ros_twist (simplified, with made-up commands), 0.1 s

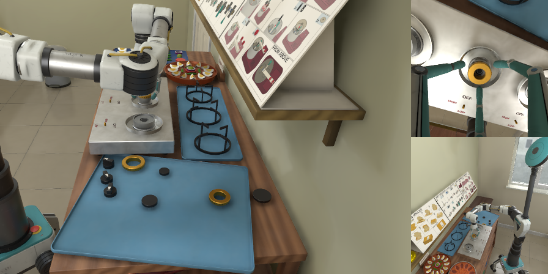R 556 -163 106, 0 0 -100, -69 -72 0, 67, tips 0 -41 199, 35 20 199, -34 20 199. Base. Camera -122 -1160 665, 61 59 -53, 72 -69 8

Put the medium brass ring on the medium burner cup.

twist: {linear: {x: -0.019, y: -0.075, z: 0.084}, angular: {x: 0.00, y: 0.00, z: 0.00}}
gripper: {position: 0.075}
thumb: {thumb_x: 0.000, thumb_y: 0.000, thumb_z: 0.000}
index: {index_x: 0.000, index_y: 0.000, index_z: 0.000}
middle: {middle_x: 0.000, middle_y: 0.000, middle_z: 0.000}
cmd_vel: {linear: {x: 0.000, y: 0.000}, angular: {z: 0.00}}
